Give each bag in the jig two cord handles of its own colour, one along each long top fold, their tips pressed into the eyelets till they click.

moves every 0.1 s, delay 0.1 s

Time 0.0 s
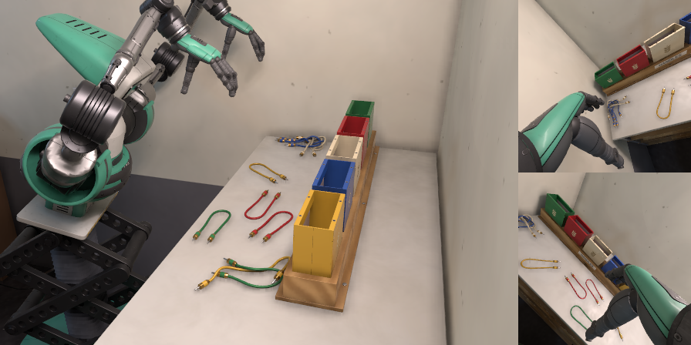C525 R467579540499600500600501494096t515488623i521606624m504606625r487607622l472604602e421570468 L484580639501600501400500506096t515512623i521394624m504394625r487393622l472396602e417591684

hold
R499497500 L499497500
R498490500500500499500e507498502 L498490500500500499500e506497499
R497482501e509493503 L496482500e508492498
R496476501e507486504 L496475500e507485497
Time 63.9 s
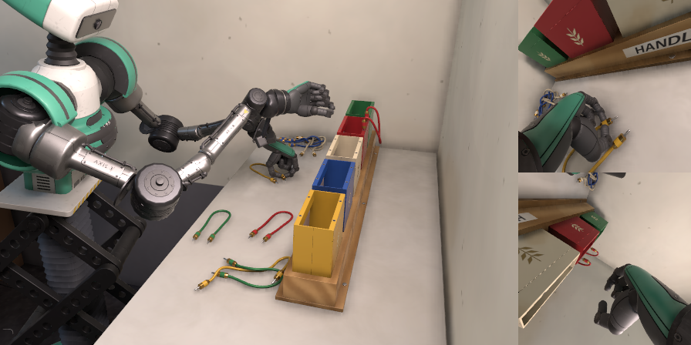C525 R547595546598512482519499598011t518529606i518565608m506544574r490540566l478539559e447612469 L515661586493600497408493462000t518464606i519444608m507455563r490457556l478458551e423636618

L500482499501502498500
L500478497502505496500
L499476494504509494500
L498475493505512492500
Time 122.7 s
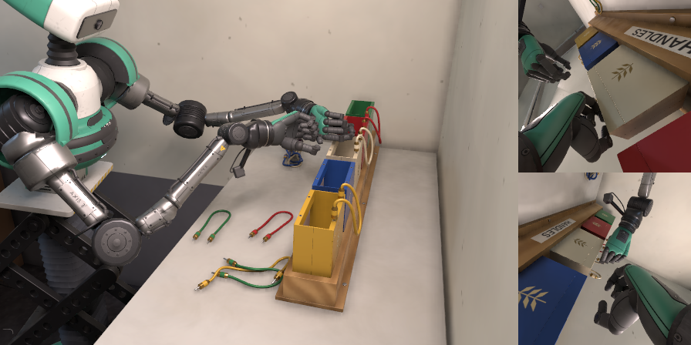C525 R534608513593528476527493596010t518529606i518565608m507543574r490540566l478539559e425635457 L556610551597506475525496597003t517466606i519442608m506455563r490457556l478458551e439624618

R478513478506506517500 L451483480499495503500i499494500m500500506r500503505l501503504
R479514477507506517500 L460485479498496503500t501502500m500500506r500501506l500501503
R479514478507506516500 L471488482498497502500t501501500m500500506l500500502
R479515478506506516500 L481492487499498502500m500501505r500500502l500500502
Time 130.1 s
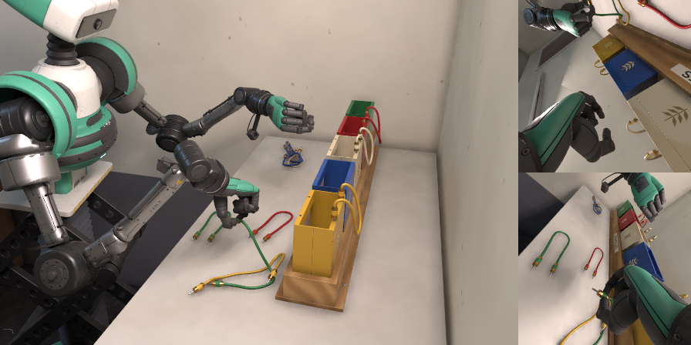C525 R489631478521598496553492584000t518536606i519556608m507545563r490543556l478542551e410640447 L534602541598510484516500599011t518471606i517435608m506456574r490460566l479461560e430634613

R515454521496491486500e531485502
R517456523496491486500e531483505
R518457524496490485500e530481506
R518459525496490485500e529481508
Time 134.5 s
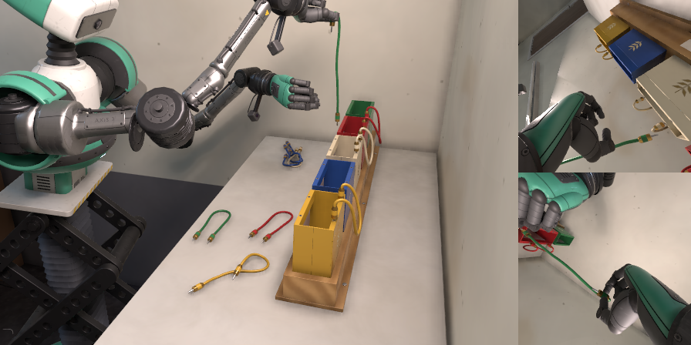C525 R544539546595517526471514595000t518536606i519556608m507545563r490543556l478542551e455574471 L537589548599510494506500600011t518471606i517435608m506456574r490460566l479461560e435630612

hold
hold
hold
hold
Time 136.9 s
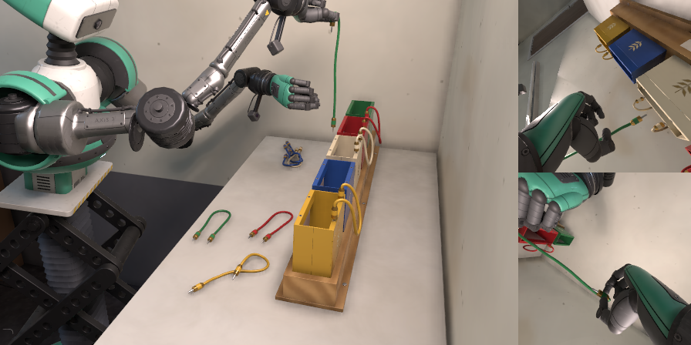C525 R544539546595517526471514595000t518536606i519556608m507545563r490543556l478542551e455574471 L537589548599510494506500600011t518471606i517435608m506456574r490460566l479461560e435630612

hold
L505508501500499499500
L511517502500499498500
L517524503499500497500e494505499
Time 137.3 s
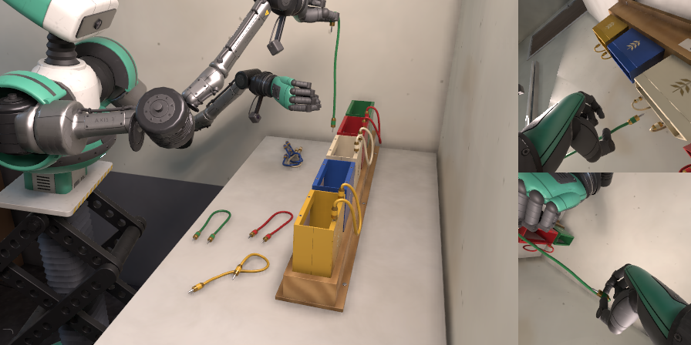C525 R544539546595517526471514595000t518536606i519556608m507545563r490543556l478542551e455574471 L540593548599509495505500600011t518471606i517435608m506456574r490460566l479461560e435631612

L520525503499500496500e496504498
L518521502e500501498
L514514500e503499499
L510507500e504498498
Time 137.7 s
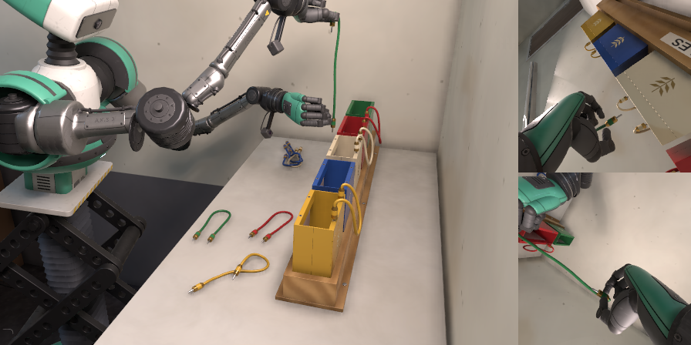C525 R544539546595517526471514595000t518536606i519556608m507545563r490543556l478542551e455574471 L547601549600506495505501600011t518471606i517435608m506456574r490460566l479461560e434632611

L507504499
R499499500
L501500500
hold
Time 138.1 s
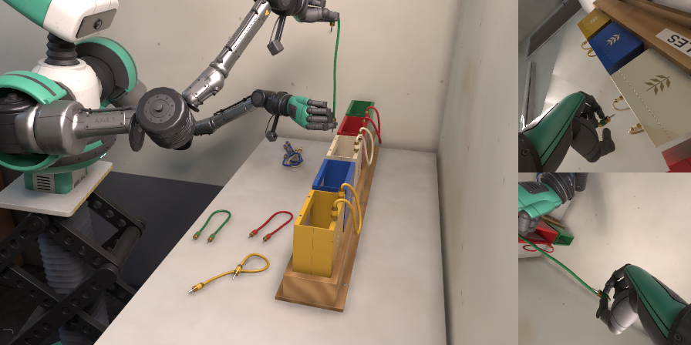C525 R544539546595517526471514595000t518536606i519556608m507545563r490543556l478542551e455574471 L549602549600506495505501600011t518471606i517435608m506456574r490460566l479461560e435631611

hold
hold
hold
L499500498t500496500i501504500
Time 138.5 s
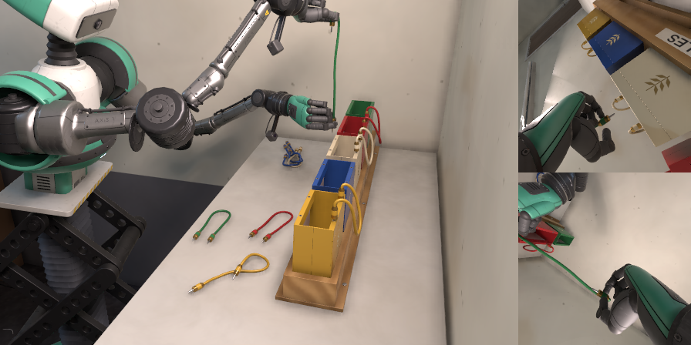C525 R544539546595517526471514595000t518536606i519556608m507545563r490543556l478542551e455574471 L549602549600506495505501600011t518471606i517435608m506456574r490460566l479461560e435631611

L498500496t500495500i501505500
hold
Li500505500
Li500505500
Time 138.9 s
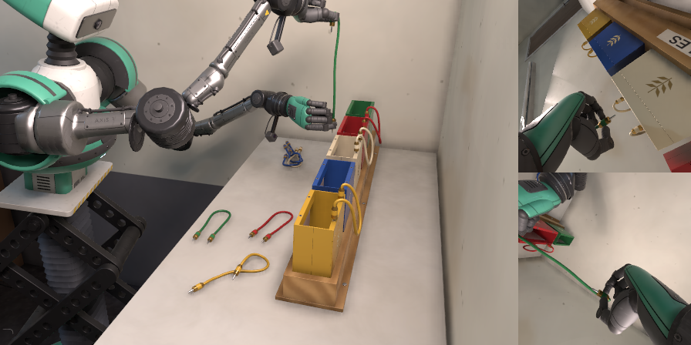C525 R544539546595517526471514595000t518536606i519556608m507545563r490543556l478542551e455574471 L549602548600506495505500600003t518466606i518440608m506456574r490460566l479461560e435632610

Lt500498500i500505500
L499499500t500500499i500502499
Lt501494496i501506495m500500497r500500498l500499498
Lt501489493i502510492r500500497l500500497
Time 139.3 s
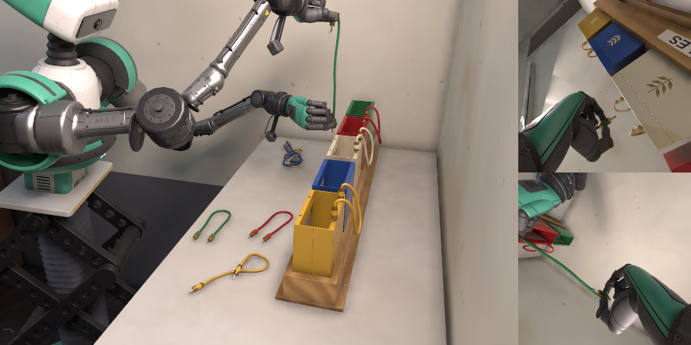C525 R544539546595517526471514595000t518536606i519556608m507545563r490543556l478542551e455574471 L548602548600506495505501600002t517466606i519443607m506456573r490460566l479461559e435632610

L500500500t501488494i502511493m500500497l501500497
Lt501488495i502512495m500500497r500500497l501500497
Lm500500497r500500497
Lt502488495m500500497l500500498
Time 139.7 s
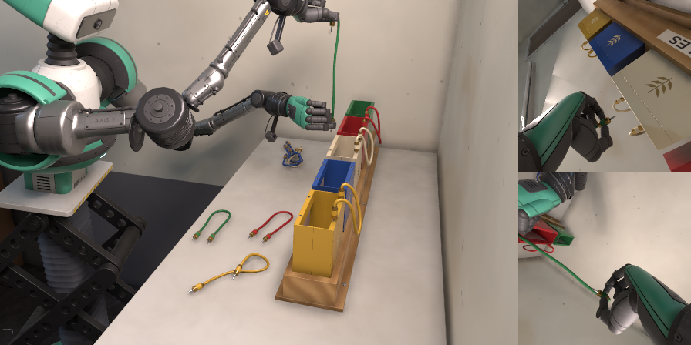C525 R544539546595517526471514595000t518536606i519556608m507545563r490543556l478542551e455574471 L549602548600506495505501600000t517465605i522445607m506456569r490460562l479461555e435632610

Lt503488494i500511493m500500497r500500497l500500498
hold
Lm500500497r500499497l500499498
hold
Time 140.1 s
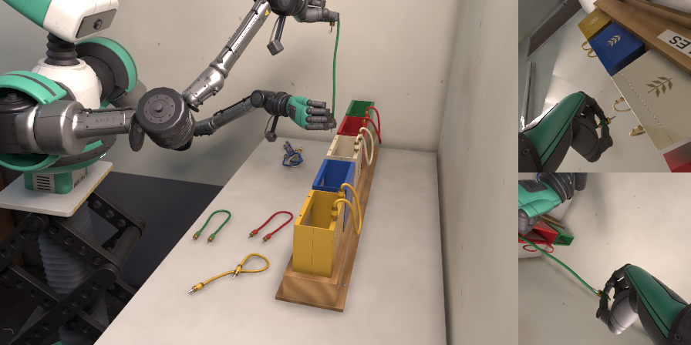C525 R544539546595517526471514595000t518536606i519556608m507545563r490543556l478542551e455574471 L549602548600506495505501600000t518465605i519444607m506456566r491460559l479460553e435632610

hold
Lm500499498r499499498l500499499
hold
hold
Lr500498499l500499499
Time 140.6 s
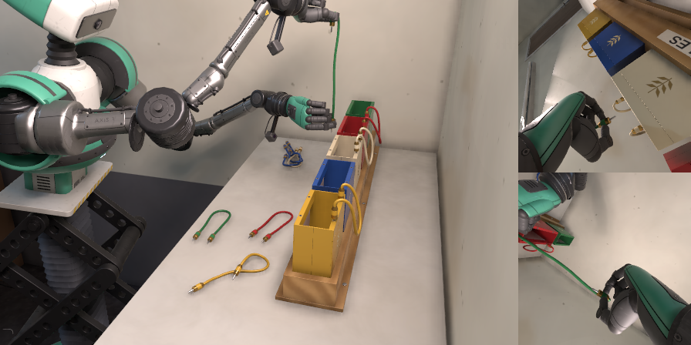C525 R544539546595517526471514595000t518536606i519556608m507545563r490543556l478542551e455574471 L549602548600506495505501600000t518465605i519444607m506455563r490458556l478459552e435632610

hold
hold
B501504503
B503515510
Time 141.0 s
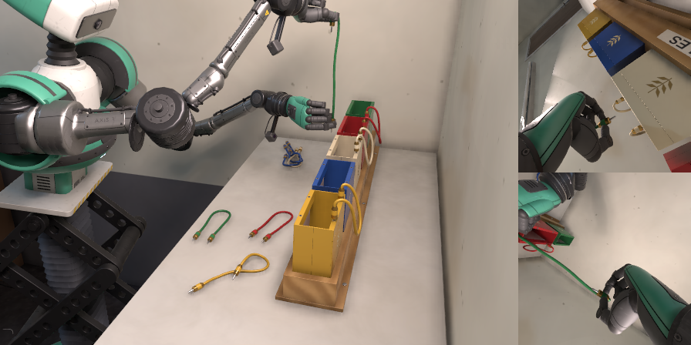C525 R544539547595517526471514595000t518536606i519556608m507545563r490543556l478542551e455574471 L549602549600506495505500600000t518465605i519444607m506455563r490457556l478458551e435632611

B506530520
B509543529
B511553536
B512559539
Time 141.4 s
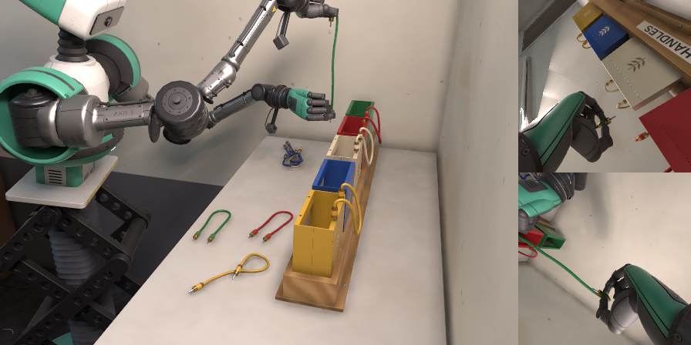C525 R547539576592517534464514592000t518536606i519556608m507545563r490543556l478542551e464574494 L551602578600506503497500600000t518465605i519444607m506455563r490457556l478458551e433632631

B512561540
B512557538
B510549534
B508538526
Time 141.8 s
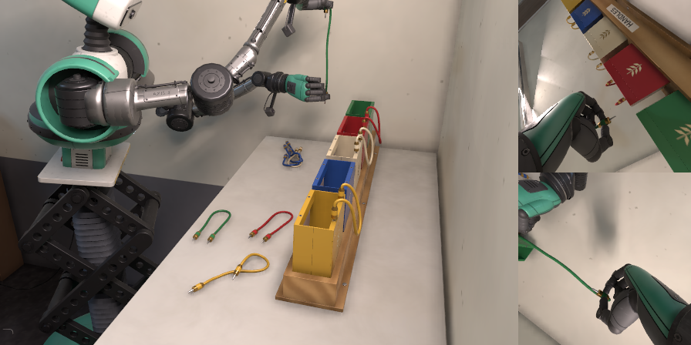C525 R547539619588518543454514588000t518536606i519556608m507545563r490543556l478542551e474574527 L551602622599506514486501599000t518465605i519444607m506455563r490457556l478458551e428632661

B505524517
B502510507
hold
hold
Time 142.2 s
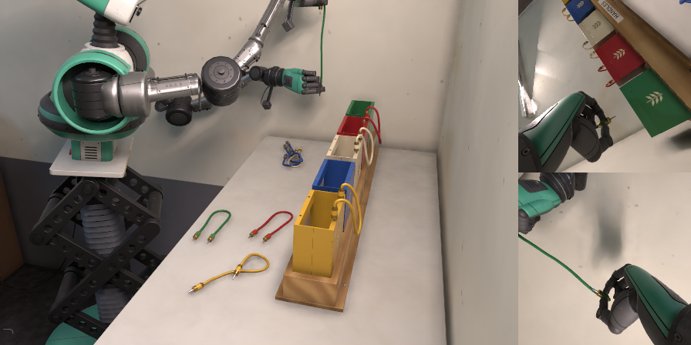C525 R546539630587517546452514586000t518536606i519556608m507545563r490543556l478542551e475574536 L550602633598506517483501599000t518465605i519444607m506455563r490457556l478458551e426632668

hold
hold
hold
hold
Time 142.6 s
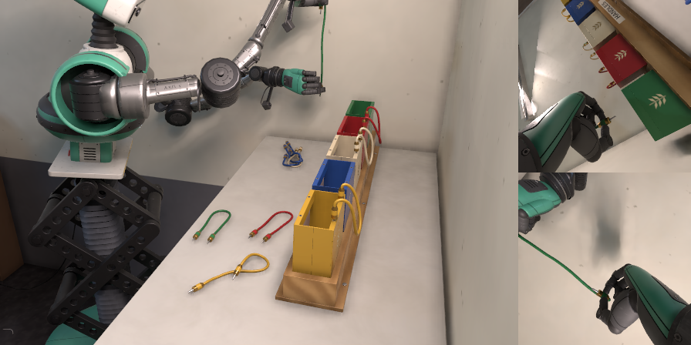C525 R546539630587517546451514586000t518536606i519556608m507545563r490543556l478542551e475574536 L550602632598506517483501599000t518465605i519444607m506455563r490457556l478458551e426632668

hold
hold
hold
hold
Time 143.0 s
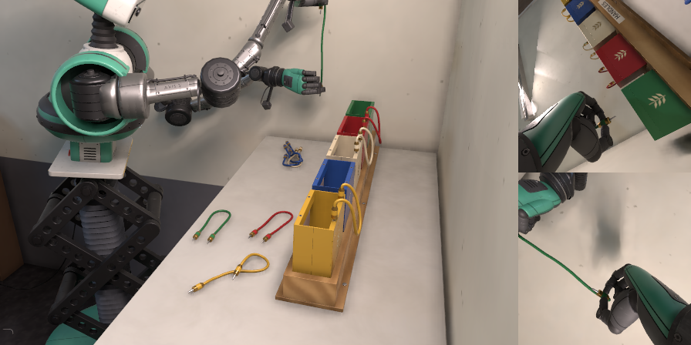C525 R546539629587517546451514586000t518536606i519556608m507545563r490543556l478542551e475574536 L550602632598506517483500599000t518465605i519444607m506455563r490457556l478458551e426632668

R507504496501502499500 L506499501500499500500
R515508489502505499500 L513498500500498500500
R525514483503509499500 L522497499500496499500
R531518480504511498500 L528497499500495499500
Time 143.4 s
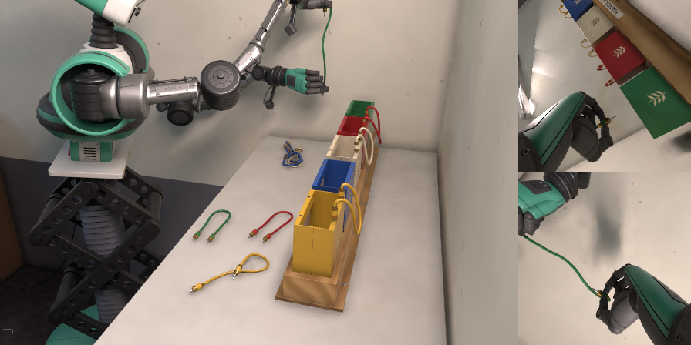C525 R552542625590515540458512590000t518536606i519556608m507545563r490543556l478542551e476577534 L555602633598505520480501598000t518465605i519444607m506455563r490457556l478458551e430630666

R534522480504512497500 L530498500500494499500
R534523482504512497500 L531499501500494499500
R534524485504512497500 L531499501499494499500
R534524487504513497500 L532499501500494499500
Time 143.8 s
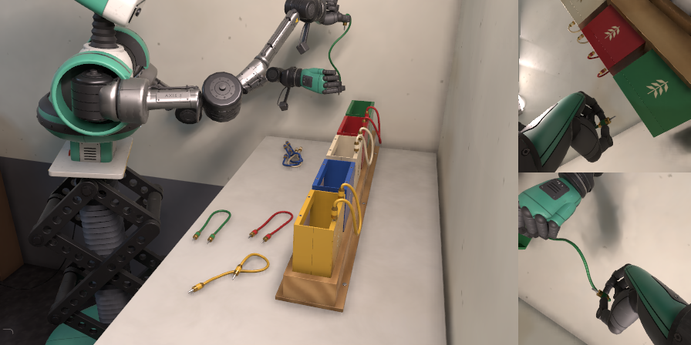C525 R567551617596510525474508596000t518536606i519556608m507545563r490543556l478542551e476583532 L568601633596504528472501596000t518465605i519444607m506455563r490457556l478458551e439626659

R535526489504513497500 L533501500500494499500t502486493i503513492
R535526491505513497500 L534501500500493499500e522477485
R535528494505513497500 L534502501499493499500e523474484
R534527497505513497500 L533502501500494499500e522471482
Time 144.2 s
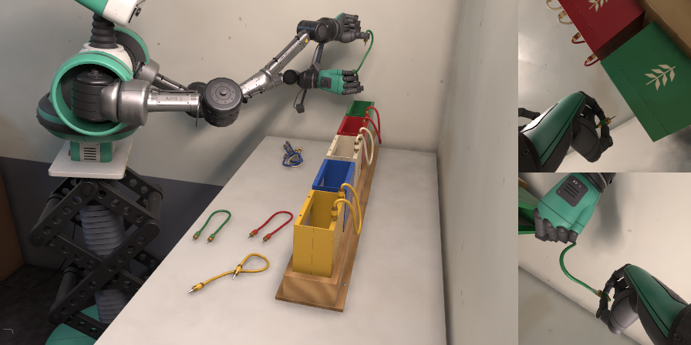C525 R582563612600506507493502600000t518536606i519556608m507545563r490543556l478542551e475586537 L583602634593503537463502593000t517465605i519444607m506455563r490457556l478458551e448616652

R528525499504511497500 L527504500500495500500
R520519501503509498500e496490521 L521504501500496500500
R513513501502506499500e497489516 L514504500500497500500
R508508500501504499500e497492512 L508502501
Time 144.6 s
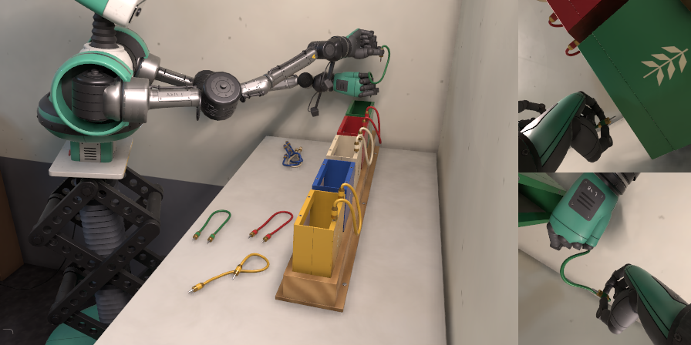C525 R592572612600503494506498600000t518536606i519556608m507545563r490543556l478542551e473583546 L592604634591503542458502591000t517465605i519444607m506455563r490457556l478458551e455606646

Re498497507 L503502500
hold
hold
hold
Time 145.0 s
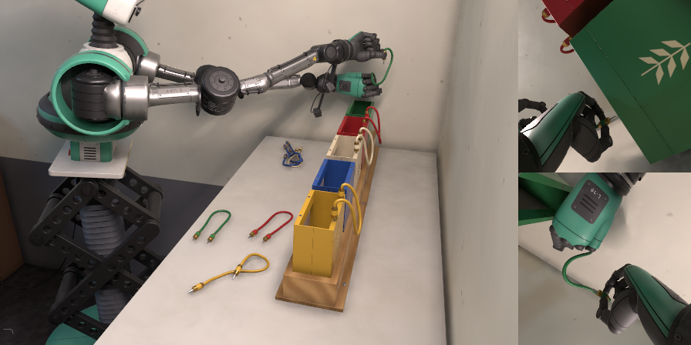C525 R592573612600503492508497600000t518536606i519556608m507545563r490543556l478542551e473582547 L593604635591503542458502591000t517465605i519444607m506455563r490457556l478458551e456603646

hold
hold
hold
hold
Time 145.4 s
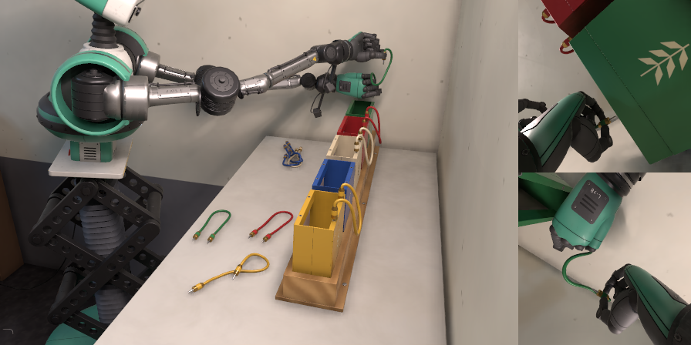C525 R593573612600503492508498600000t518536606i519556608m507545563r490543556l478542551e473582547 L593604634591503542458502591000t517465605i519444607m506455563r490457556l478458551e456603646

hold
hold
L500502500
L500505500
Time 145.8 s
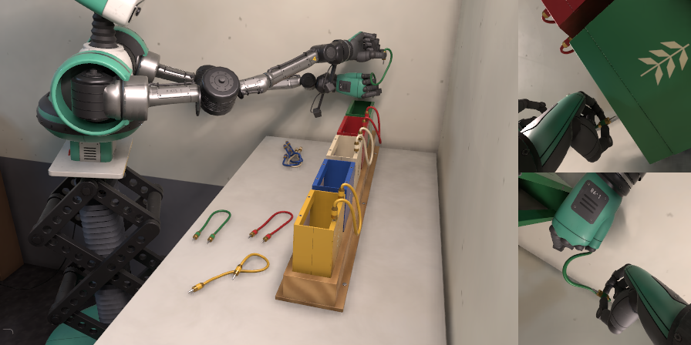C525 R592573612600503492508498600000t518536606i519556608m507545563r490543556l478542551e473582547 L593605634591503542458502591000t517465605i519444607m506455563r490457556l478458551e456603646

L500506501
L499505500
L499504500
Ri503486490 L500505500
